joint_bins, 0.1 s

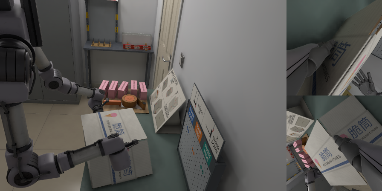R joints -9 9 108 69 -82 82, 381 -90 1071, -4 99 12, 34 12 -93, 30, tips 56 104 74, 30 143 97, 5 155 100, -20 145 98, -44 120 88. L joints 11 12 51 89 -86 43, 385 130 951, -12 -93 35, -32 37 87, 30, tips 56 -104 74, 31 -145 95, 5 -154 101, -20 -144 98, -44 -120 88. Torso joints 694. Base. Camera 161 -854 1803, 34 77 -53, 93 -36 8

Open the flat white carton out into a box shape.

129 133 127 135 128 127 75 128 128 128 128 128 128 128 128 128 128 128 128 128 128 128 122 128 141 126 132 137 84 128 128 128 128 128 128 128 128 128 128 129 128 128 128 128 128 128 128 128
